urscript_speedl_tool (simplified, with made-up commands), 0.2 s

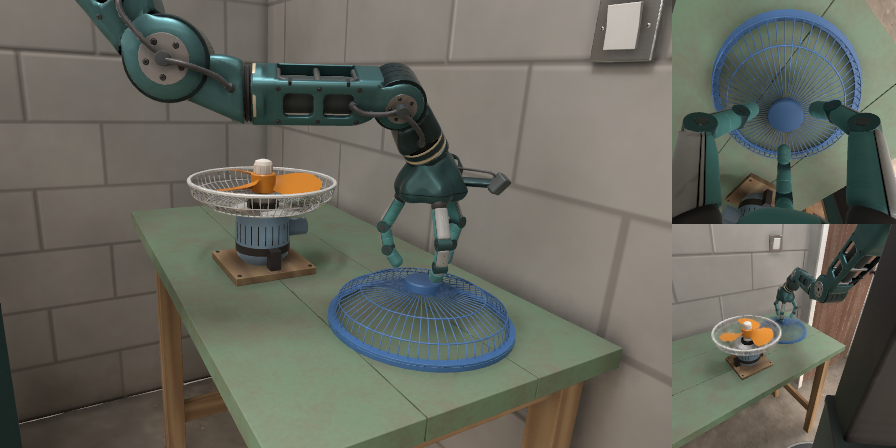R 141 241 666, 5 100 1, -79 4 -61, 68, tips 0 -42 152, 36 21 152, -37 21 153. Base. Camera 336, 1 28 96, 100 -5 0

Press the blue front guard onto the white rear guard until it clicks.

speedl(in_tool([-0.003, 0.003, 0.068, -0.18, -0.09, 0.00]), a=5)
rq_move(137)
set_thumb([0.000, 0.000, 0.000])
set_index([0.000, 0.000, 0.000])
set_middle([0.000, 0.000, 0.000])
set_base([0.000, 0.000, 0.00])
